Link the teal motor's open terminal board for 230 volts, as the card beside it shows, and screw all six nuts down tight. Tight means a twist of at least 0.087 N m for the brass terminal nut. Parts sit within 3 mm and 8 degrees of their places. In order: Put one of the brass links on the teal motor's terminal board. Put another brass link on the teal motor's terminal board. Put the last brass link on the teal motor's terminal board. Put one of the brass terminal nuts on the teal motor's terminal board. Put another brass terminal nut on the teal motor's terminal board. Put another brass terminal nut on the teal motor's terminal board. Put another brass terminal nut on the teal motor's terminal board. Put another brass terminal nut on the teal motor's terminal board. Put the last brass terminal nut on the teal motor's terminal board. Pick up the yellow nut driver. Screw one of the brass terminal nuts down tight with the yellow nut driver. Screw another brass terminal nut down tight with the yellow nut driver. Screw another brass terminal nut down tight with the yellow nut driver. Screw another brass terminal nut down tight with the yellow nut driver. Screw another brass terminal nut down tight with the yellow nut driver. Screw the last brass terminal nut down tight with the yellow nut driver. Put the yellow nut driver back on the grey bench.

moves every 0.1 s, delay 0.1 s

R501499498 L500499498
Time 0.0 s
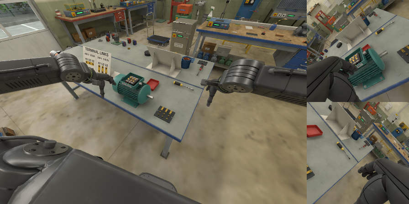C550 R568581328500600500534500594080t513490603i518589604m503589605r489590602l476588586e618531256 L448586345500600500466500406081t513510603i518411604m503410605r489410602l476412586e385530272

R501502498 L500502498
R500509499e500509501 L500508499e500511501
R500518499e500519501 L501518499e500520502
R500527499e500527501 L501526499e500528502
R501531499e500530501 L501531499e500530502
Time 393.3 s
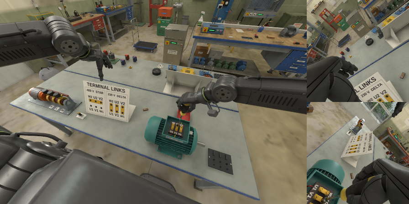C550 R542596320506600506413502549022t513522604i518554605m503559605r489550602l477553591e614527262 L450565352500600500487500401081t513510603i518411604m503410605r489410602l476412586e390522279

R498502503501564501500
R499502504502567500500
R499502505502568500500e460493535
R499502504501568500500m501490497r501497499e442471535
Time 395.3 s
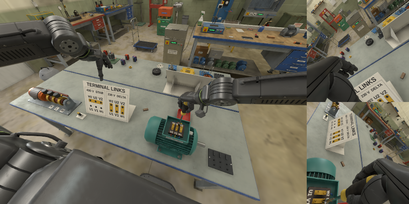C550 R541593319507600503433503574022t513522604i518554605m503559605r490550602l477553591e608515261 L450565351500600500487500401081t513510603i518411604m503410605r489410602l476412586e390522278

R505499498500443502500
R506499498500438502500
R505499498499434502500e488540524
R503498498499441502500e479524528
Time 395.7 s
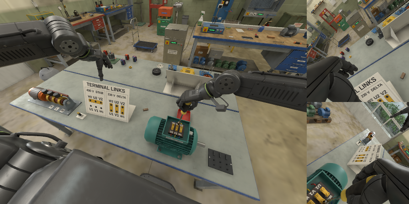C550 R543593319504600507402502519022t512521605i518554605m503559605r489550602l477553591e615535262 L450565351500600500487500401081t513510603i518411604m503410605r489410602l476412586e389522278

R500498498499460502500
R499498498500481501500
R500499498
hold
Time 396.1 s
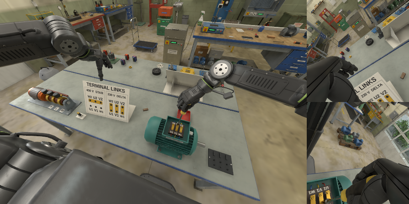C550 R543593319498600506406500467022t512521605i518554605m503559605r489550602l477553591e610541268 L450565351500600500487500401081t513510603i518411604m503410605r489410602l476412586e390522277

hold
R500505498500500499500t502528489
R499510498500500498500
R499512497
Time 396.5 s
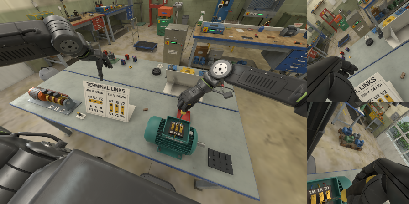C550 R543593319498600507406501465022t512521605i518554605m503559605r489550602l477553591e610542269 L450565351500600500487500401081t513510603i518411604m503410605r489410602l476412586e389522278

R500509497500504499500
R499505497500522500500e509493490
R498503497500543500500e515481481
R497502498500559500500
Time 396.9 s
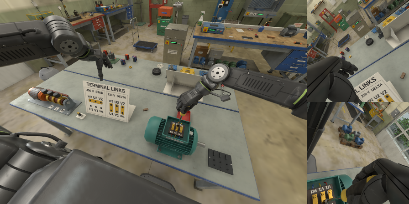C550 R543596319501600506404502472022t512522604i518554605m503559605r489550602l477553591e611542268 L450565351500600500487500401081t513510603i518411604m503410605r489410602l476412586e390522278

R497502499500565500500
R497502500500562501500
R496502499500556502500e492464495
R496502499500554501500e494485501
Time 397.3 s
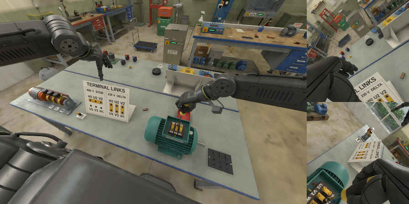C550 R542596320506600504409504541022t512521604i518554605m503559605r489550602l477553591e613528263 L450565352500600500487500401081t513510603i518411604m503410605r489410602l476412586e390522279

R497502501501557501500
R498502503502562500500
R499502505502565501500e476502526
R499502505502567500500e463492532
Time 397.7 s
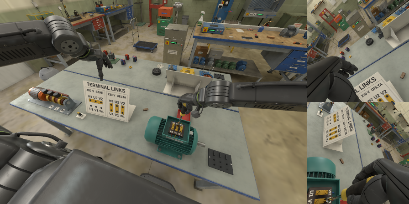C550 R541596320507600499454504588022t512521604i518553605m503559605r489550602l477553591e611525264 L450565352500600500487500401081t513510603i518411604m503410605r489410602l476412586e390522278

R499502505501567500500e445473533
R500502504501567499500e432462529
R502502503501567499500e422457523
R503499502501560498500e427462514
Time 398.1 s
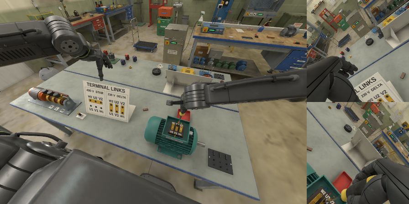C550 R540596321505600496520503598022t512521604i518553605m503559605r489550602l477553591e595518275 L450565352500600500487500401081t513510603i518411604m503410605r489410602l476412586e390522278

R504492501501540499500t503528489i499486495
R503488500501511499500e481482496
R502489498500477500500e510488488
R501493494500452500500e536500484
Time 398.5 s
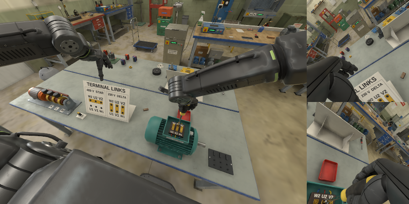C550 R541595322502600494573502569022t513521604i517554605m503559605r489550602l477553591e578508276 L450565351500600500487500401081t513510603i518411604m503410605r489410602l476412586e391521278

R500497492500439500500e551509480
R499498492500434500500e554512477
R500498493501433500500e549510474
R501498494501435500500e545511474
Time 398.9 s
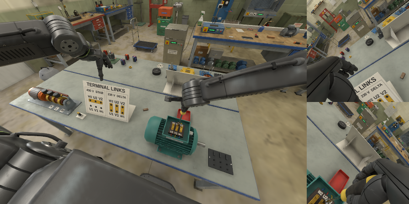C550 R541593321505600496529503596022t513522604i517554605m503559605r489550602l477553591e591508270 L450565351500600500487500401081t513510603i518411604m503410605r489410602l476412586e390521278

R502499494500439501500e537512477
R503499494500443501500e526509482
R503498496500447501500e525520488
R503497498501450502500e531543494
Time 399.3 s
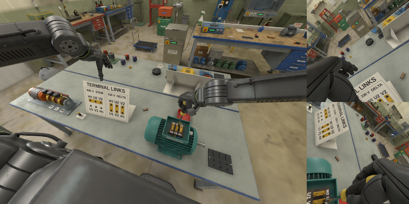C550 R541594319508600500448504585022t513522604i517554605m503559605r490550602l477553591e604511262 L450565351500600500487500401081t513510603i518411604m503410605r489410602l476412586e390522278

R503498499501450502500e533562499
R505499498500445502500
R507499498500439501500
R506499498499435502500
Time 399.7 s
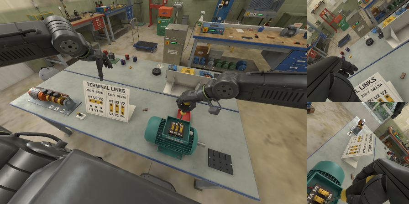C550 R542593319506600505409504541022t513522604i517554605m503559605r490550602l477553591e614528261 L450565351500600500487500401081t513510603i518411604m503410605r489410602l476412586e390522278

R504498498499437502500e482527526
R501498498499455502500
R500498498500476501500
Rt500528489i500484494
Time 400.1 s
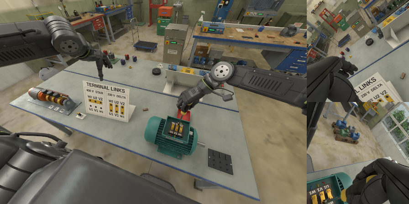C550 R543593319501600506404502472022t513522604i517554605m503559605r490550602l477553591e610539268 L450565351500600500487500401081t513510603i518411604m503410605r489410602l476412586e389522278

R501499498500498500500
hold
hold
R500506499
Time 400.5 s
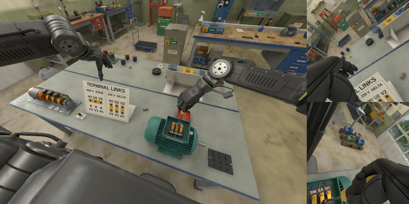C550 R543592319500600506406502465022t513522604i518554605m503559605r489550602l477553591e609539269 L450565351500600500487500401081t513510603i518411604m503410605r489410602l476412586e390522278

R499511499
R499512499
R500509498500504500500
R499505498500522500500e509494490
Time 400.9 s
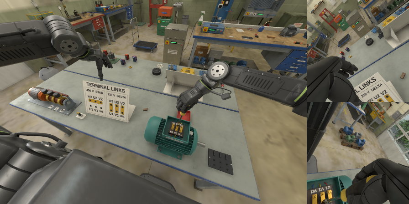C550 R543595319500600506406502465022t513522604i518554605m503559605r489550602l477553591e609541270 L450565351500600500487500401081t513510603i518411604m503410605r489410602l476412586e390522278

R498503498501543500500e516484481
R497502498501559500500
R497502498501564501500e505456481
R497502499500560501500
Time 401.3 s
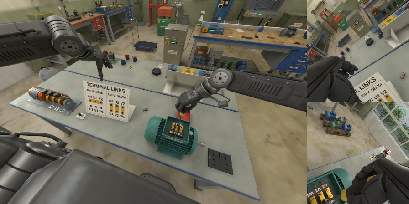C550 R542597320503600506400503495022t512522604i518553605m503559605r489550602l477553591e613537265 L450565351500600500487500401081t513510603i518411604m503410605r489410602l476412586e390522278

R497502499500554502500e482448496
R497502499500551501500t502528490i498486495m501489497e488474501
R497502500500555501500
R498502502501561501500
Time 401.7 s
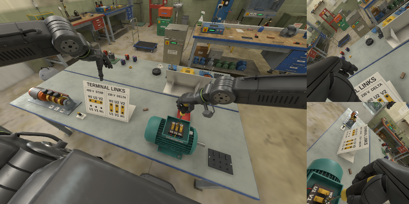C550 R541597320507600502425503565022t512521604i518553605m503559605r489550602l477553591e610520263 L450565352500600500487500401081t513510603i518411604m503410605r489410602l476412586e390522278

R500502505502565501500
R500501505502567500500e467501530
R500502505502567500500e452490533
R500502504501567499500e439475530
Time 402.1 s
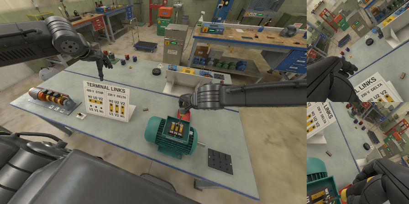C550 R541597321506600497488503599022t512521605i517553605m503559605r489550601l477553591e604522269 L450565352500600500487500401081t513510603i518411604m503410605r489410602l476412586e390522279

R501502503501567499500e428464524
R502499502501560499500e426462515
R502493500501541499500e444467504
R502488499501514499500e473477496
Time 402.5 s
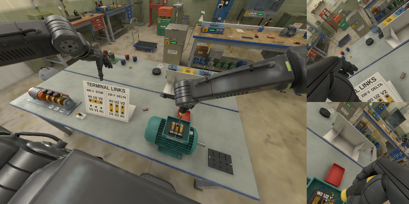C550 R541596322503600494560503580022t512521605i517553605m503559605r489550601l477553591e583511277 L450565352500600500487500401081t513510603i518411604m503410605r489410602l476412586e390521278

R502488497500481499500e509489489
R501492495500455500500e540504486
R501497494500440500500e555513482
R500498494501435500500e556514478
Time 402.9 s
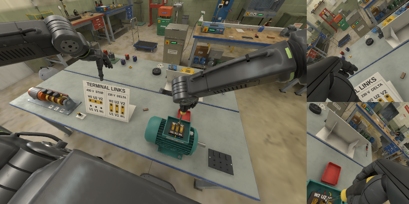C550 R541593322504600494555503583022t512521605i517554605m503559605r489550602l477553591e582506274 L451565351500600500487500401081t513510603i518411604m503410605r489410602l476412586e391521278

R500499494501434500500e549510474
R500499494500435500500e544510474
R501499494500438501500e538512476
R503498494500442501500e526509482
